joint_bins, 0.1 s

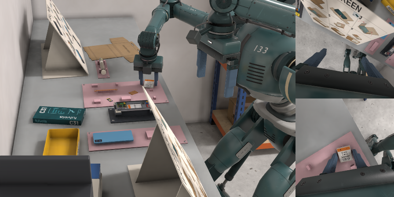R joints 118 77 -125 129 -92 97 -7, 303 -362 804, -16 -23 -96, -84 55 0, 47. L joints 149 39 -125 80 -50 105 -148, 442 273 1113, 0 0 -100, 0 -100 0, 110. Torso joints 248. Base. Camera 1015 1062 1570, -39 -79 -47, -90 43 2

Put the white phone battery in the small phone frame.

128 128 128 128 128 128 128 82 128 128 128 128 128 128 128 255 128 128 128 128
